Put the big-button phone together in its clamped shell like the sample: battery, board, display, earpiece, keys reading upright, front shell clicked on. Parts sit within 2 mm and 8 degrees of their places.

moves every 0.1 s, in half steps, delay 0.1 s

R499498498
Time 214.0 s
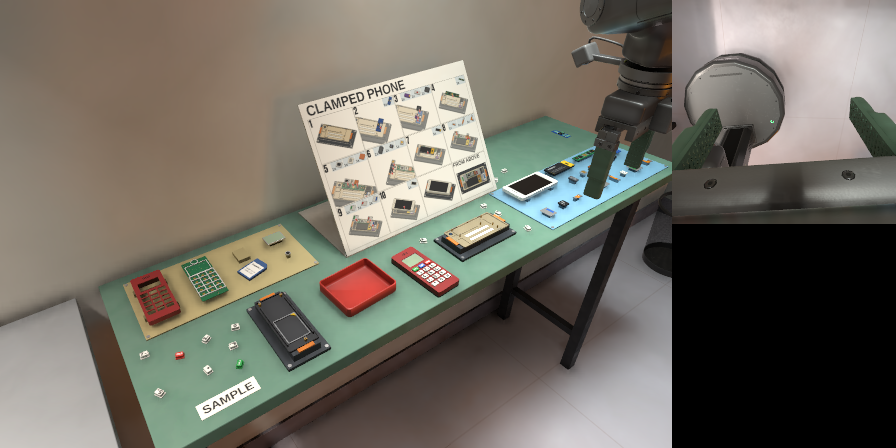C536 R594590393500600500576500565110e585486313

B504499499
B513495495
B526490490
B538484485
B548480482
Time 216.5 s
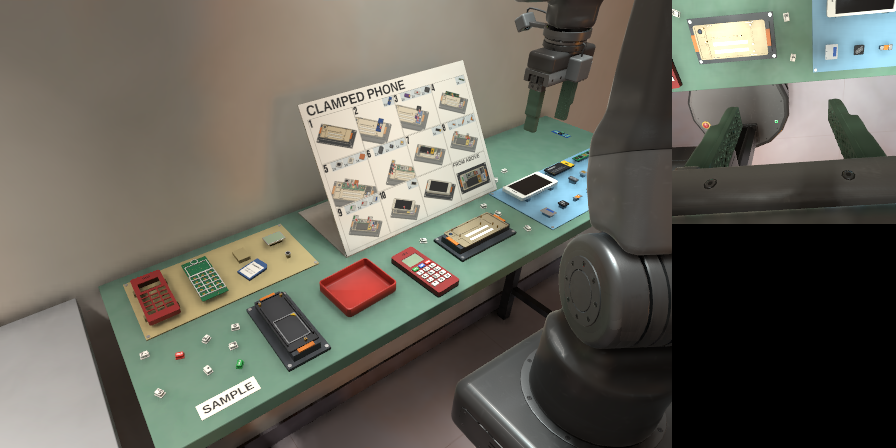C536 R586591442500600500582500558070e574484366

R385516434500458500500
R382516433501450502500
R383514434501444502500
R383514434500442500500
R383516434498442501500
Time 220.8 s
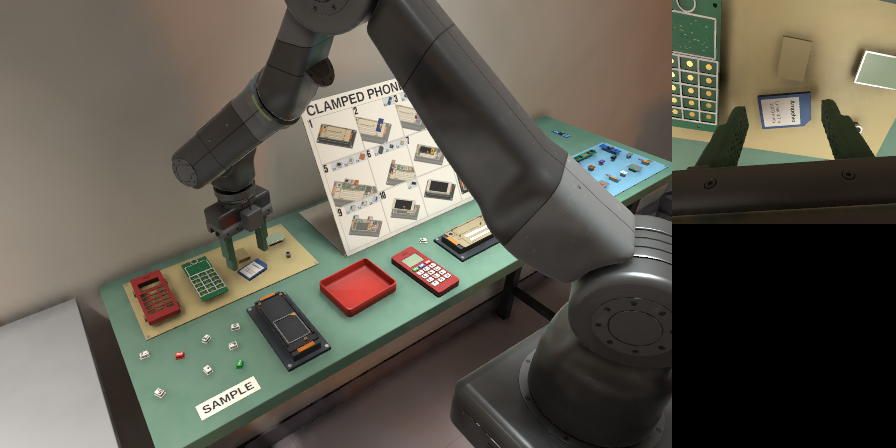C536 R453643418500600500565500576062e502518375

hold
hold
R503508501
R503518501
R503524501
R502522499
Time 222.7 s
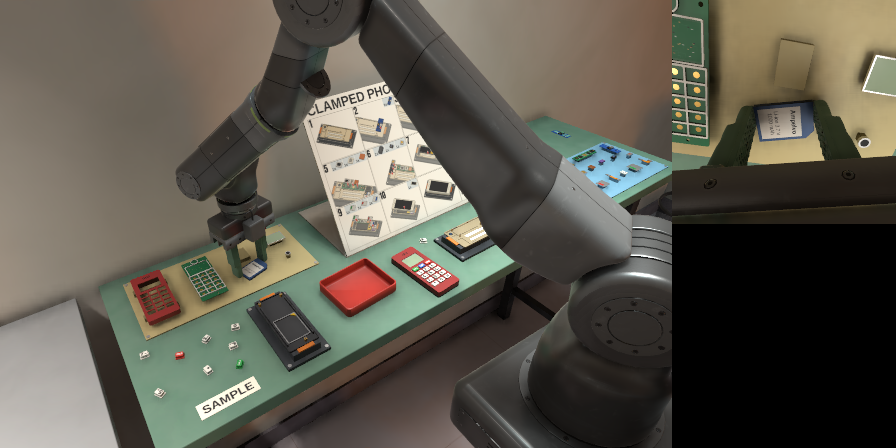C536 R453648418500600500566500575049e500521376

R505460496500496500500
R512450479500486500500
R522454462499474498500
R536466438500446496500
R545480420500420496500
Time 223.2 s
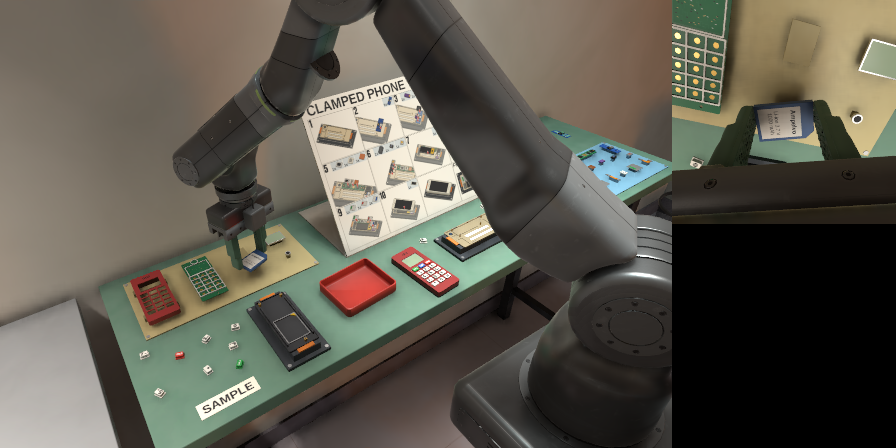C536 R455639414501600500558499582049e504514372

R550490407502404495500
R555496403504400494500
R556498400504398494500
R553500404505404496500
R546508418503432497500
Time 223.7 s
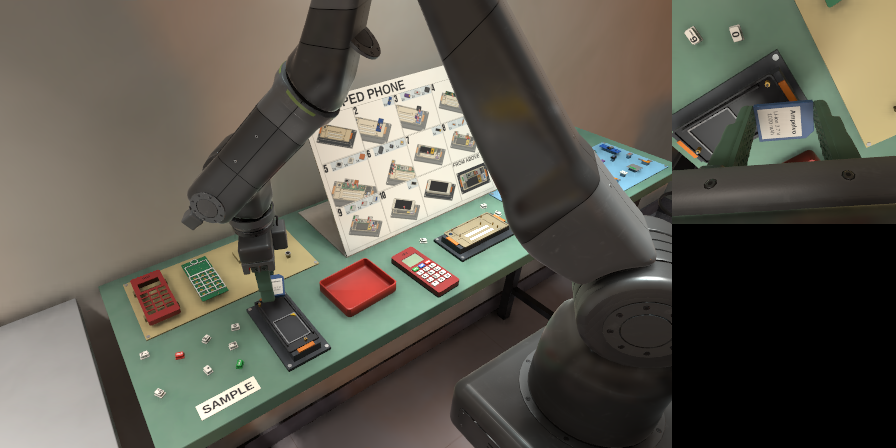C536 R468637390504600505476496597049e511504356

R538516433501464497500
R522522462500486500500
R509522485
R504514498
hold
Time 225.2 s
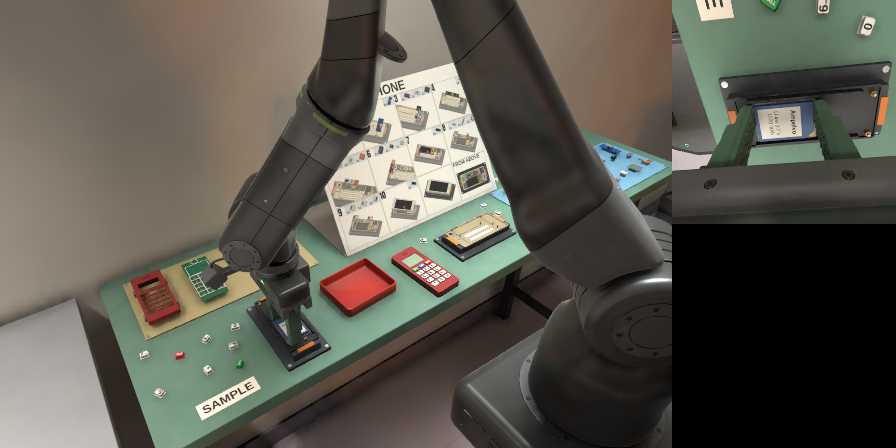C536 R475643375501600501445500584049e511503350

hold
hold
hold
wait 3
R501482502
R493468508500506500507
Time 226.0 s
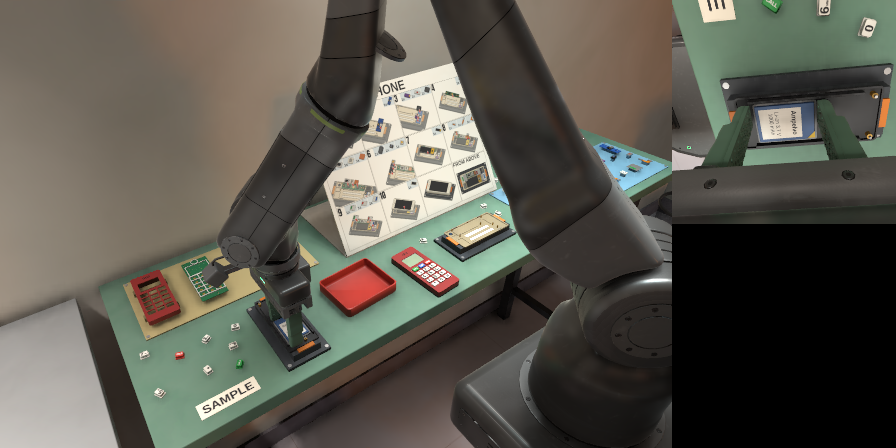C536 R475643375500600500445500584055e511503351

R471466524500522500500
R449476543500542500500
R432486555500568500500
R426494560500590500500
R424498560500600500500
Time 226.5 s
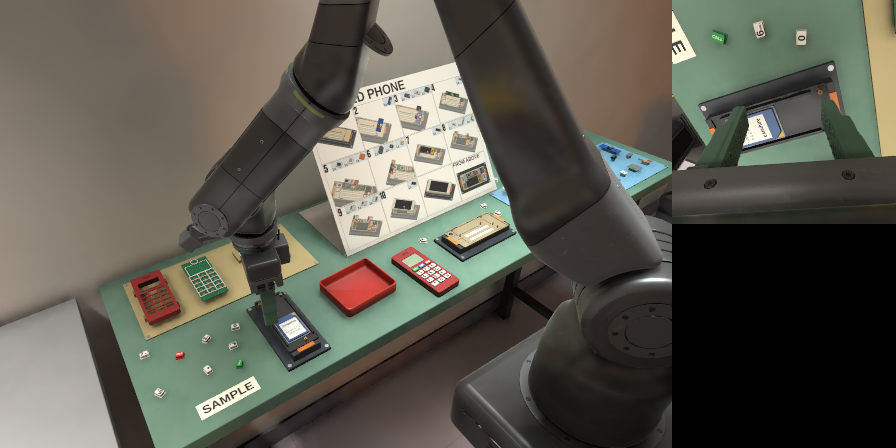C536 R465637383500600500473500596062e511503354

R425500562501600502500
R427500561503600501500
R427498561500598500500
R429500556500584500500
R435506551501566502500
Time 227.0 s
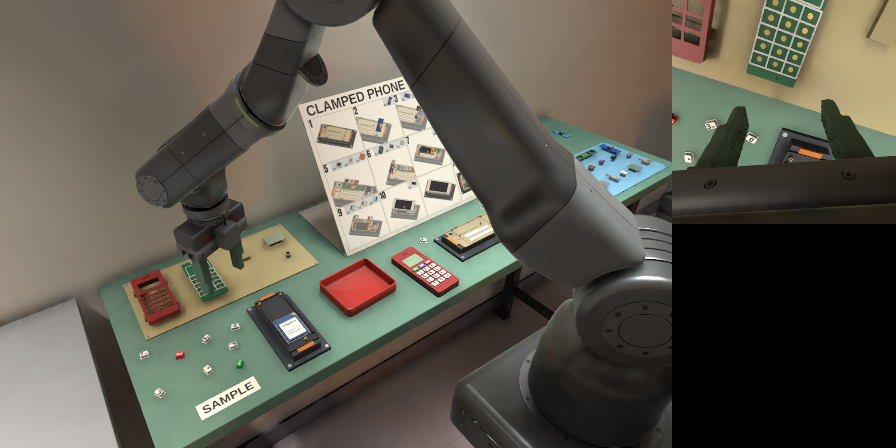C536 R445637400501600500560500580062e501514363

R458516534501540502500
R481522517501518502500
R495514504
R500504500
R502498499
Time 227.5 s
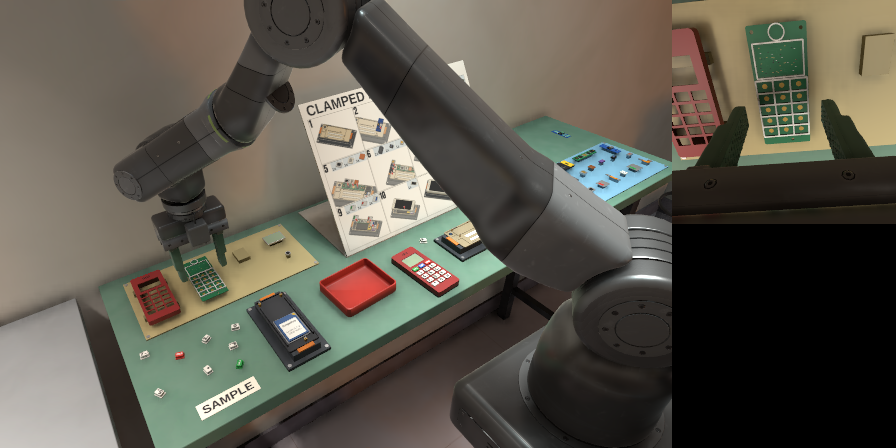C536 R435641408500600500583500555062e494523368

hold
R503500501
R503508501
R504516498
R504522498
R502522499
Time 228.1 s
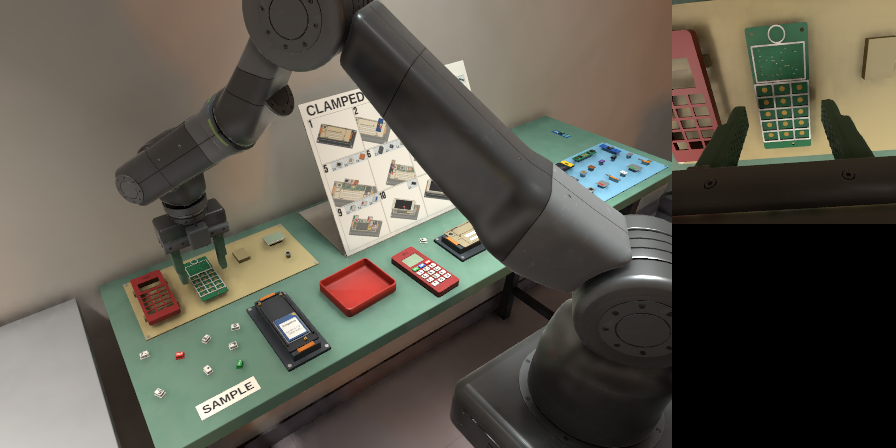C536 R435643408500600500583500555062e494524368

R502516499
R502506499
hold
R502498499500500500482
hold
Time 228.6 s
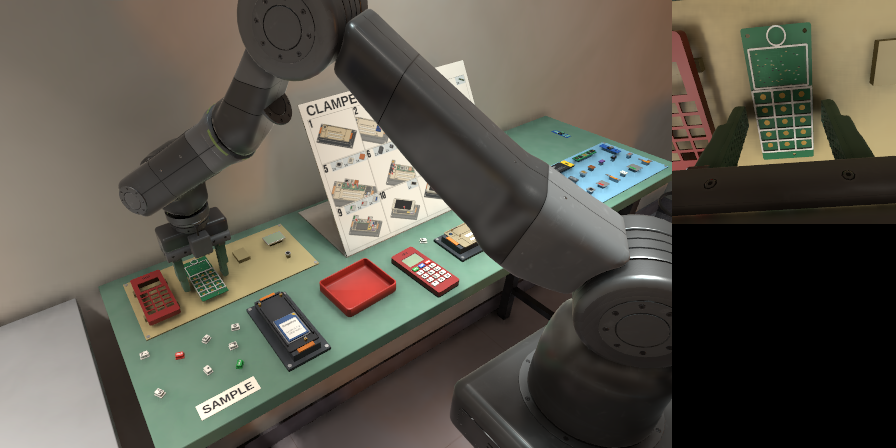C536 R435647408500600500583500555062e492526369

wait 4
R503498501500500500495
hold
hold
hold
R504482498
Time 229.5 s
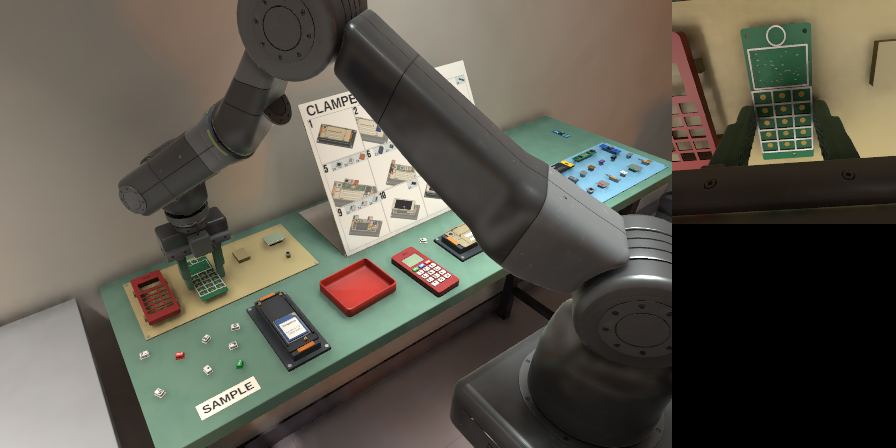C536 R435647408500600500583500555048e492527369

R506464495
R520454487
R539458474
R562470457
R582482443
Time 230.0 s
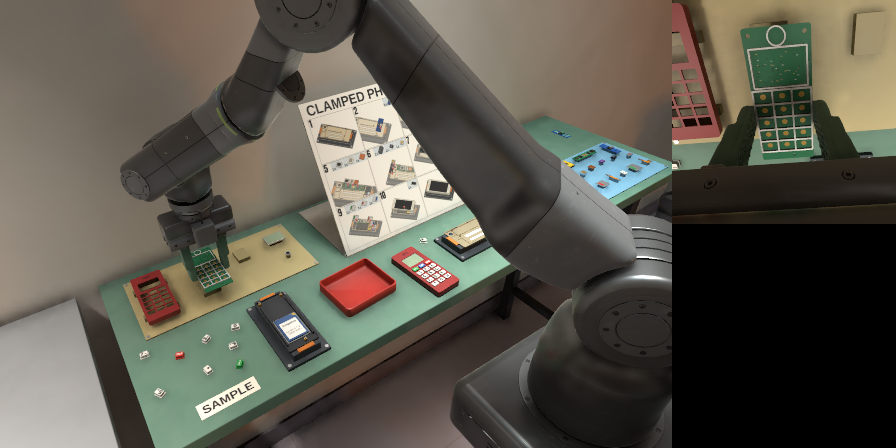C536 R440638404500600500583500555048e497519366

R596492435
R602496430
R602498430
R599500433
R582508443
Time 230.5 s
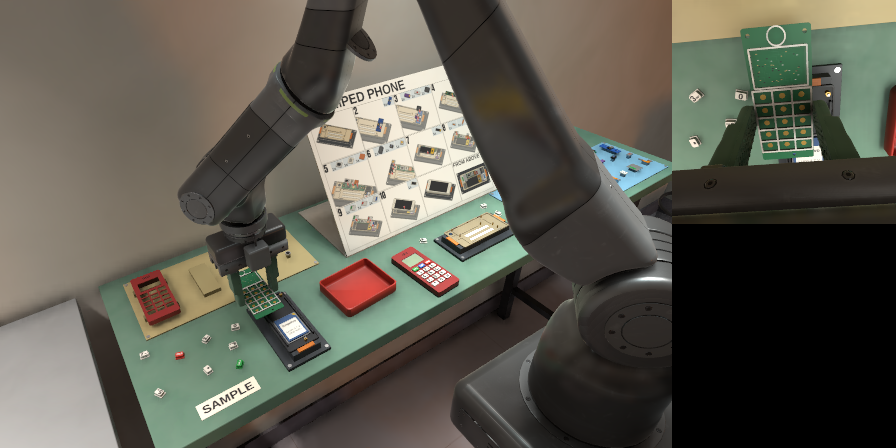C536 R465637386500600500583500555048e510504357

R560516458
R534520478
R515520493
R504514498
R500504500
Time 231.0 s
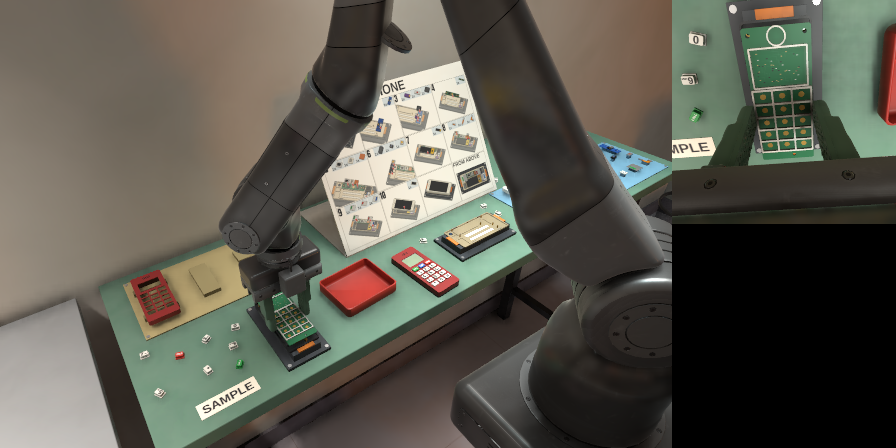C536 R476642378500600500583500555048e513501352

hold
hold
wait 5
R503502501
R503504501500500500510
R503502501500500500506
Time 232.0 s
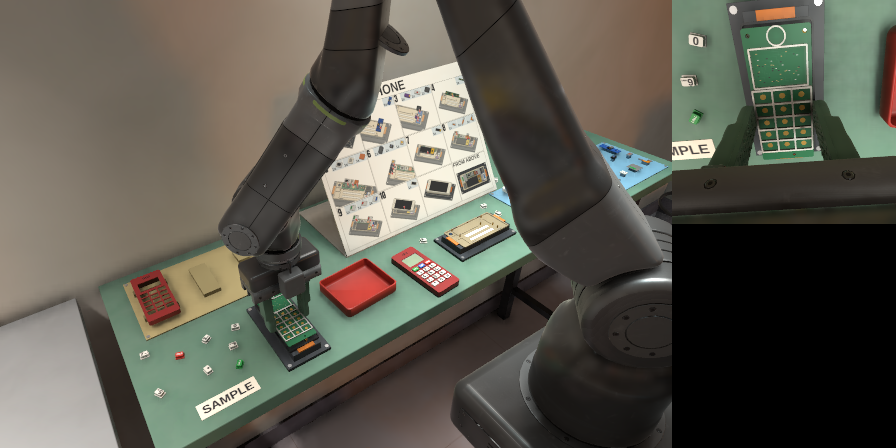C536 R476642378500600500583500555048e512502353

hold
hold
hold
hold
hold
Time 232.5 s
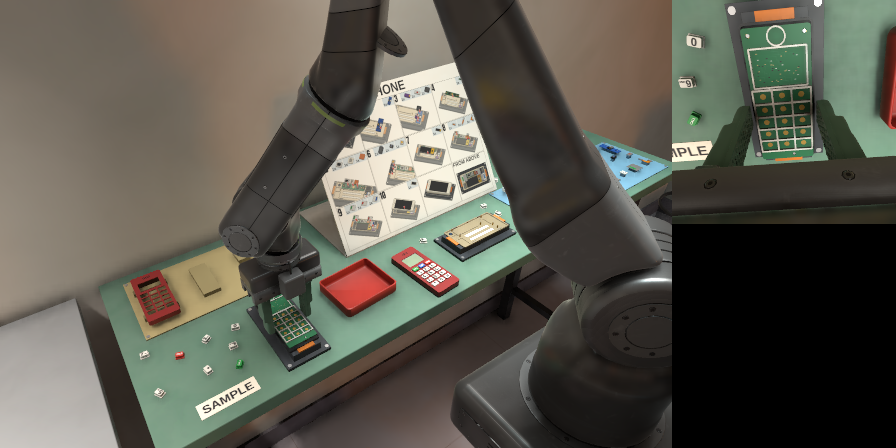C536 R476642378500600500583500555054e512502353

hold
R501494502
R499488503500500500481
hold
hold
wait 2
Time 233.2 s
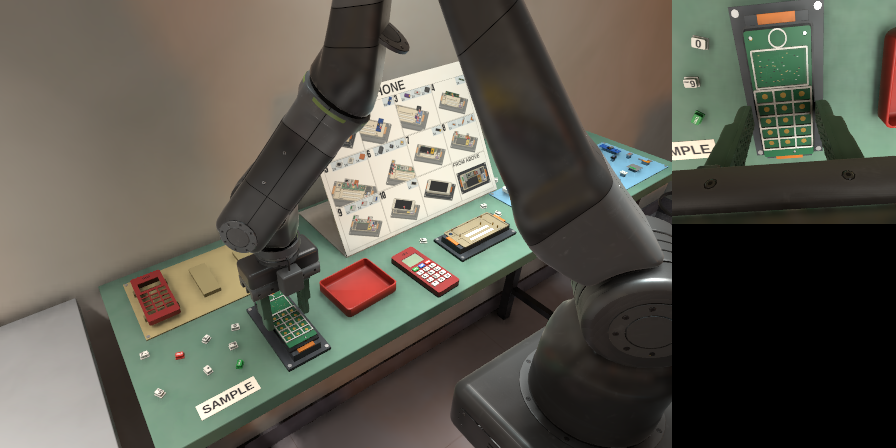C536 R475641379500600500583500555041e513502353

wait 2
R503500501
R503504501
R502508499
R502512499
R502516499
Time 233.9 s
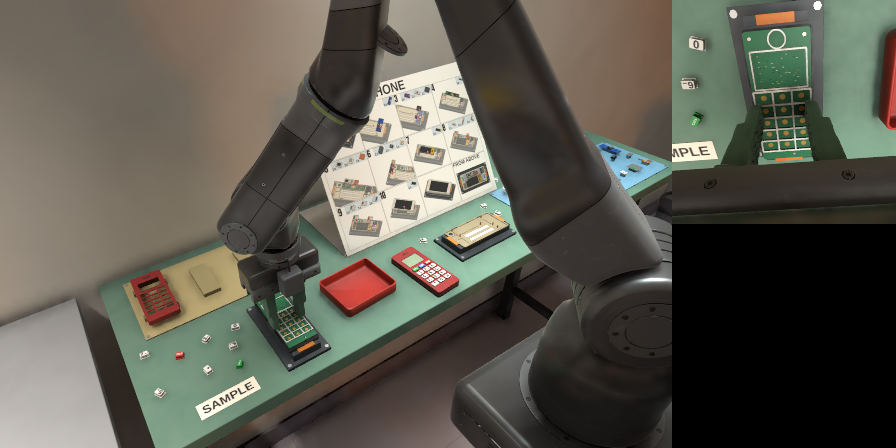C536 R475642379500600500583500555035e512502353

R502522499
hold
hold
R503528501
R503532501
R502532499
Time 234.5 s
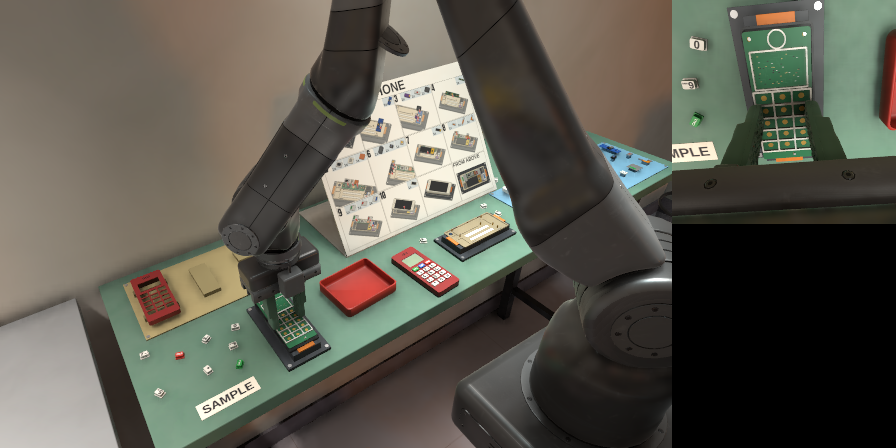C536 R475642379500600501583500555035e512502353

hold
hold
R503514501
R501496506499500498517
R495480528500500500500
R489468558
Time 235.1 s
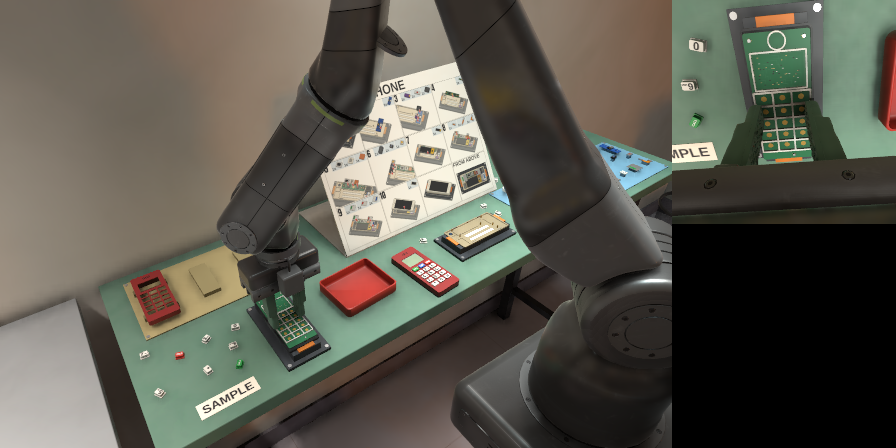C536 R475641380501600500583500556035e512502353

R480472588
R474486613
R469496626
R470500628
R470500628
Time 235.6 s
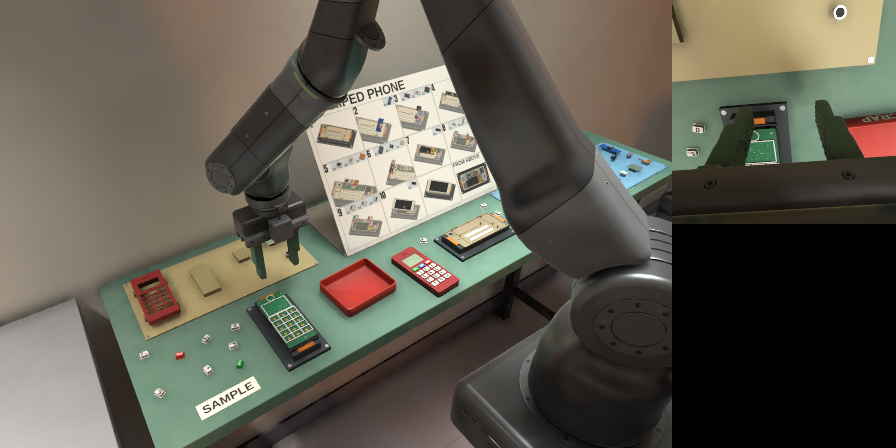C536 R469637407500600500583500555052e513505366

R472498627
R474500617
R479504599
R485514564
R494522531
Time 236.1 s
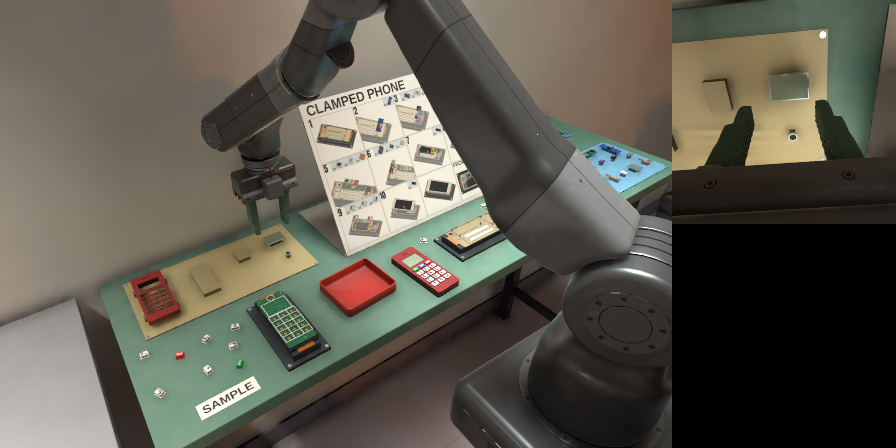C536 R462638438500600500583500556052e508517384

R498516510
hold
hold
hold
R502508499
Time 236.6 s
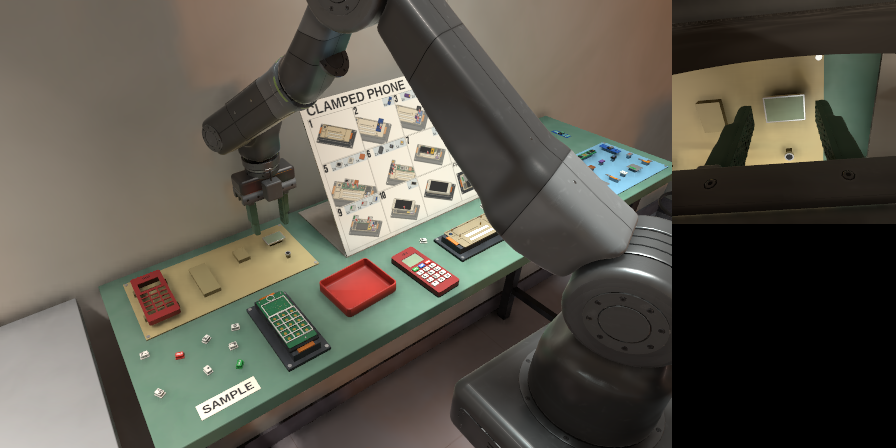C536 R461641440500600500583500555052e507521387

R502518499
R504524498
R504522498
R502516499
R502508499
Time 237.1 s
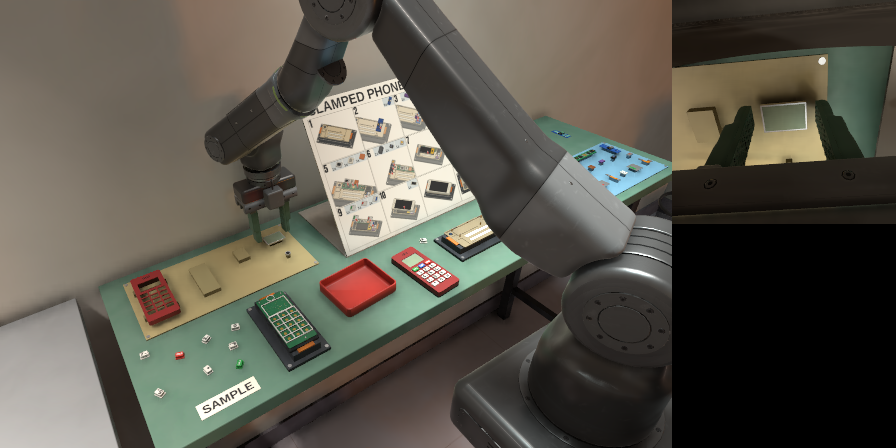C536 R461646440500600500583500555052e505523388

hold
hold
R502498499500500500484
hold
hold
hold
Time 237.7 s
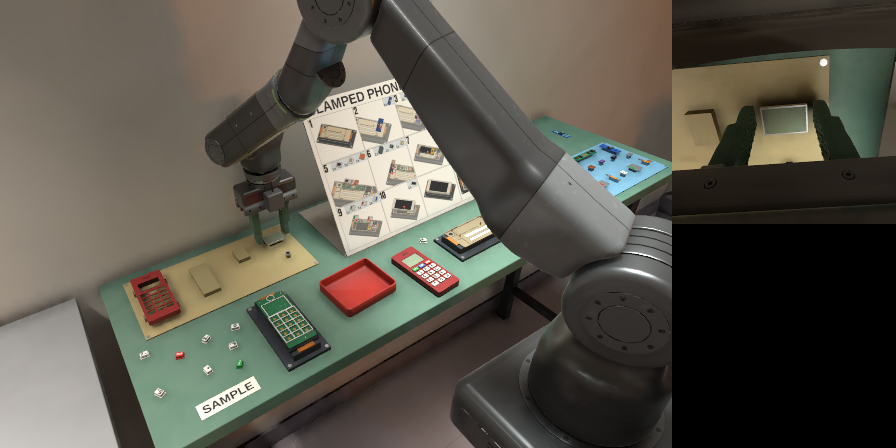C536 R461646440500600500583500555039e505524388

hold
hold
R502482499500500500496
R504464494
R507456477
R510462454503500501500
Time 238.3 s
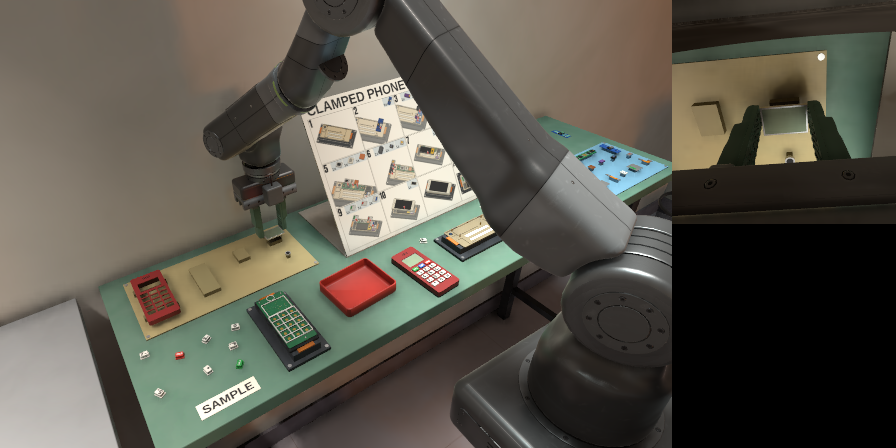C536 R462642439500600500583500555039e506522387

R513472426505500502500
R517484402508500503500
R522492387510500502500
R523496380510500502500
R523498380511500504500
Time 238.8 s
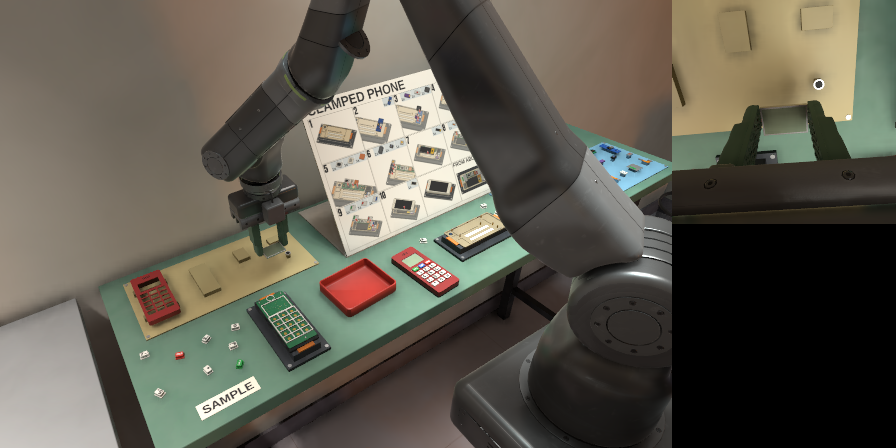C536 R465637415499600507583497555039e510509372

R523500385511500504500
R519502401
R516508423
R511514456500500500500
R505518482
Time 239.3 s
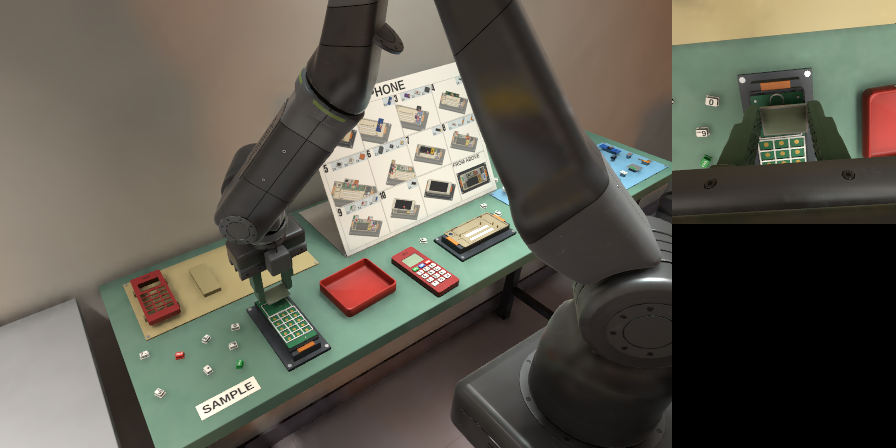C536 R469638389497599513583495555039e512502355

R502512495
R502504499
hold
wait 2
R503502501
R502504499
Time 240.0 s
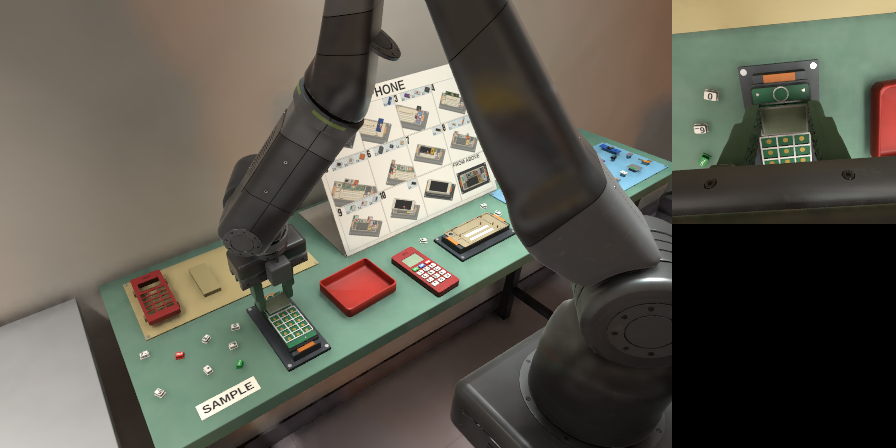C536 R469640388497599513583495555039e511503354

hold
R499500498
R499500498498498505500
R500500500495498509500
R504498498
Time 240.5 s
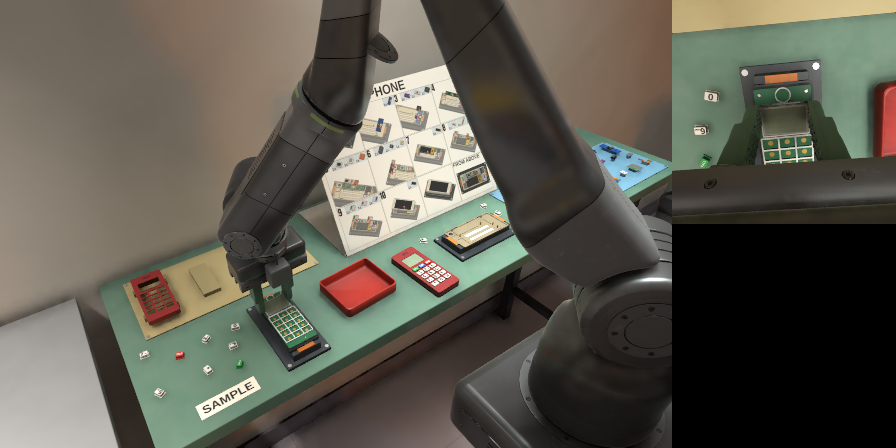C536 R469641388496599513583496556039e510504354

R505498498498500501500
R505500498495500498500
R503502501491500495510
R502500499493500494506
hold
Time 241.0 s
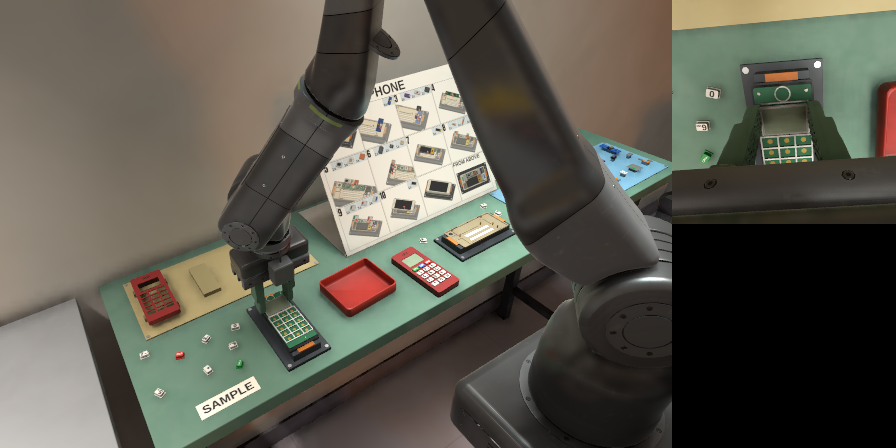C536 R469642388495600508583500556039e511504356

hold
hold
R503500501
hold
hold
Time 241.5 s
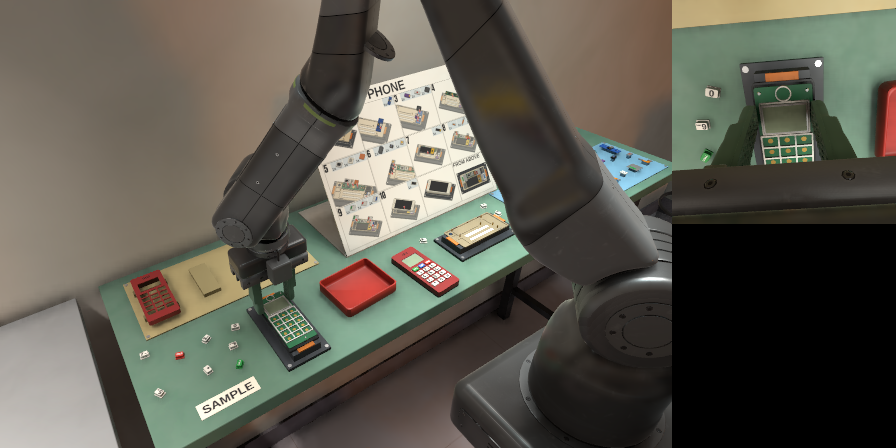C536 R469642388496600507583499556045e510504356

hold
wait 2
R502482505
R502470519
R503474551497500499500
R503486584495500498478
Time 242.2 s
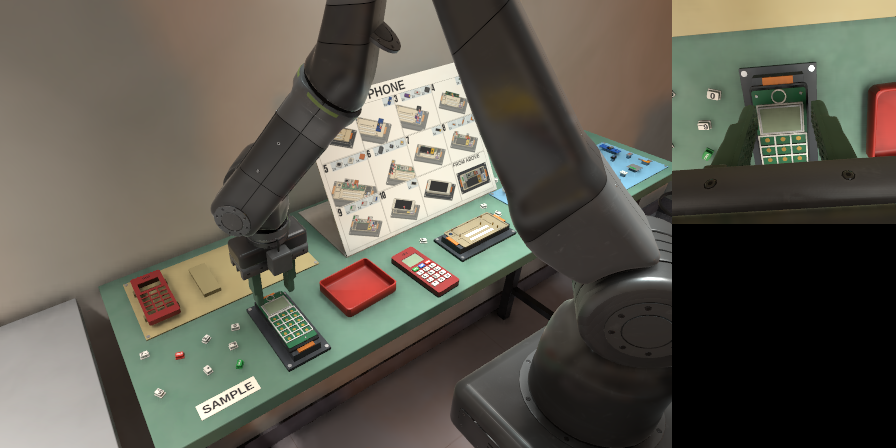C536 R469638391496600507583500556045e512502356

R503494613494500496500
R503498624494502496500
R502500617494502496500
R504504601497500497500
R504514566499500498500
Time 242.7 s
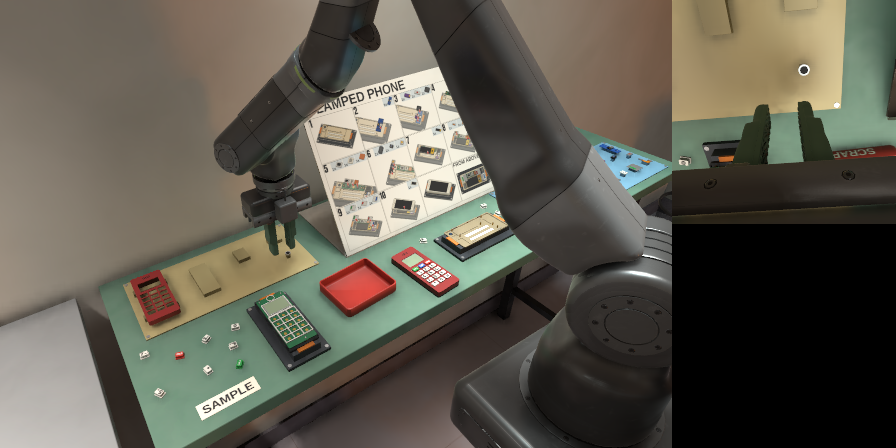C536 R470637420499600500583500555023e513508374

R503522531
R500516511
hold
R502498499500500500500
hold
hold
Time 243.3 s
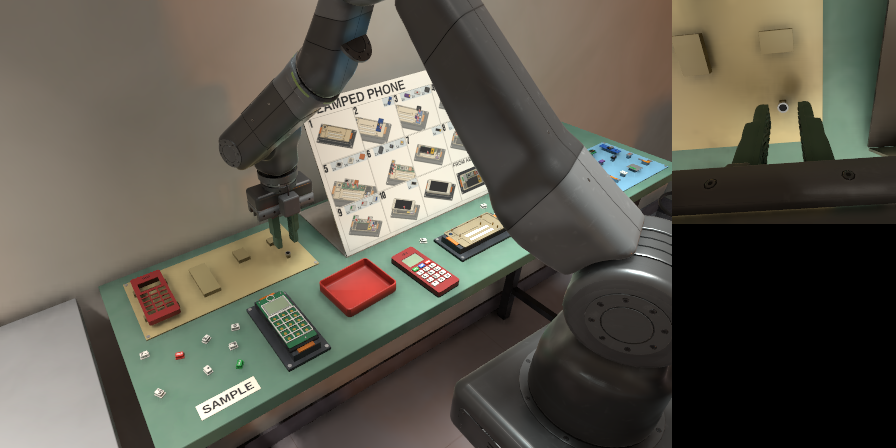C536 R470641427500600500583500555023e511513381

R502508499
R501518497
R501524497
R501522497
R502514499
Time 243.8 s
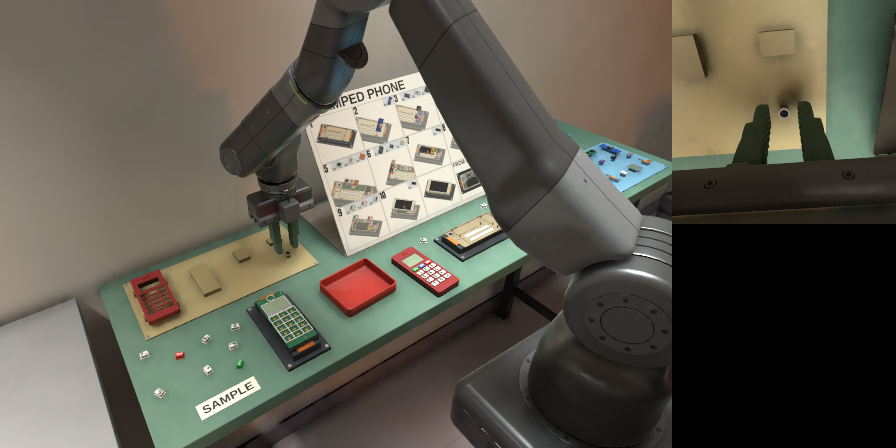C536 R470645427500600500583500555023e509515381

R502506499
hold
R502500499
R502500499500500500486
hold
hold
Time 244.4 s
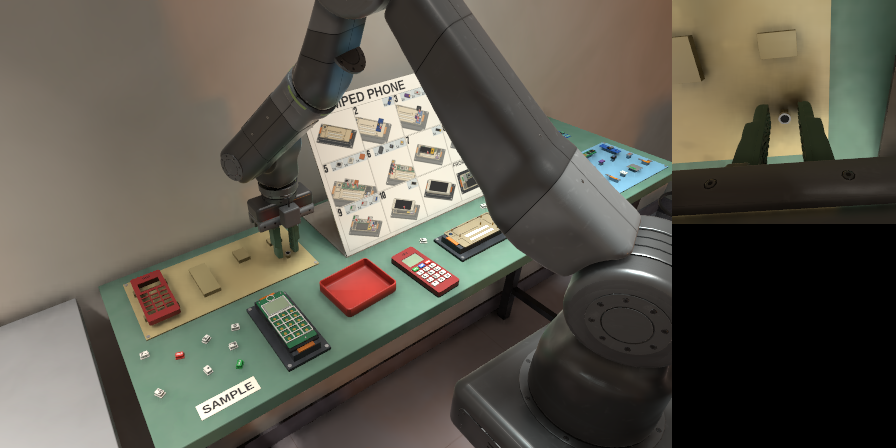C536 R470647427500600500583500555023e508516382

hold
hold
hold
R502482499
R502464495
R502456479503500503500
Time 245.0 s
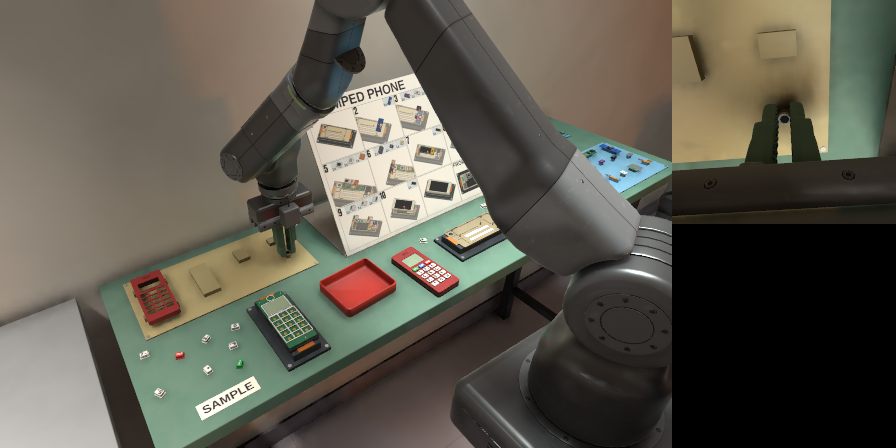C536 R470646427500600500583500555010e509516382

R499460459507500506500
R494470433513500509500
R492482409519500513500
R492492394523500516500
R492496394523500516500
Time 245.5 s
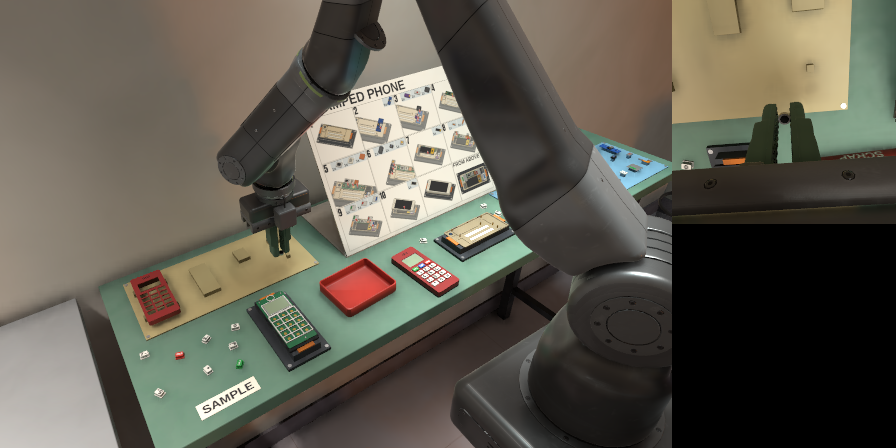C536 R468637413494599509583500555010e513506369

R495504410516500510500
R497514431507500506500
R498518461502500504500
R501518487
R504512498
